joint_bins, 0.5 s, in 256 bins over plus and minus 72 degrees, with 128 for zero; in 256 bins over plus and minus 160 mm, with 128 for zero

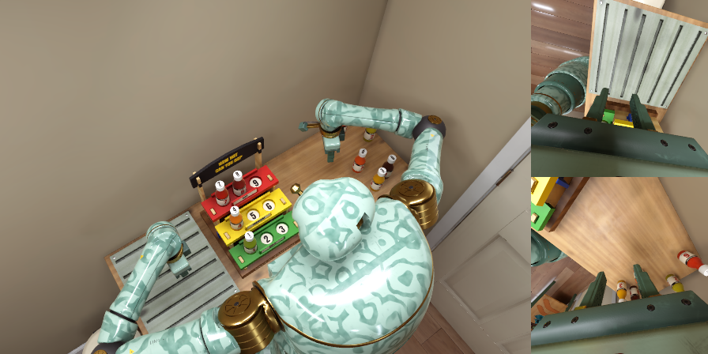R joints 64 59 -63 114 120 -125 34, 411 -306 976, -6 -7 -100, 87 -50 -2, 49. L joints 57 70 -58 132 116 -115 5, 342 300 985, -1 -1 -100, 100 0 -1, 39. Torso joints 368. Base. Camera -114 298 2168, 41 -27 -87, -56 -83 -1

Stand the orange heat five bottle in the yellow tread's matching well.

106 146 142 128 109 145 63 120 128 128 128 128 128 128 128 89 128 128 128 128
